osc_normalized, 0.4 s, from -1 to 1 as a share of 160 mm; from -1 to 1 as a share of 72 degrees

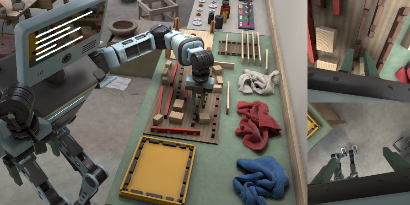R 414 -278 272, 0 0 -100, 0 -100 0, 110. L 497 432 68, 1 0 -100, 92 38 0, 24. Base. Camera 999 -546 930, -47 63 -62, 80 60 -1

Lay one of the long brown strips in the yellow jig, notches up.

[0.000, 0.000, 0.000, 0.000, 0.000, 0.000, -1.00, -0.031, -0.001, -0.082, 0.000, 0.000, 0.000, 0.56, 0.000, 0.000, 0.000]
